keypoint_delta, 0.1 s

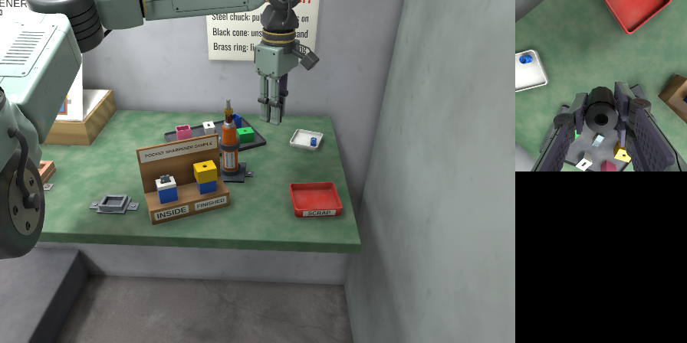R 42 378 761, 0 100 -1, -56 -1 -83, 29. Base. Camera 1290, 1 58 82, 100 -1 0

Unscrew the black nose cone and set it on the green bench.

R517527502499500490502500515 B500500500
